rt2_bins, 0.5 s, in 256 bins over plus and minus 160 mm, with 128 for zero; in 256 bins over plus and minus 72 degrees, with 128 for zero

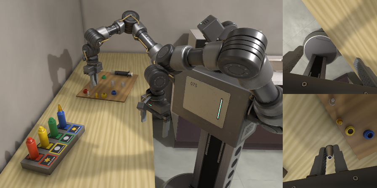R 305 -645 141, 0 0 -100, -96 -29 0, 17. L 384 -45 214, 0 0 -100, 0 -100 0, 110. Base. Camera 868 440 742, -57 -66 -49, -76 65 1

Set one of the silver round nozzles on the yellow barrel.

0 219 134 153 128 128 132 255 128 128 128 128 128 128 0 128 128 128
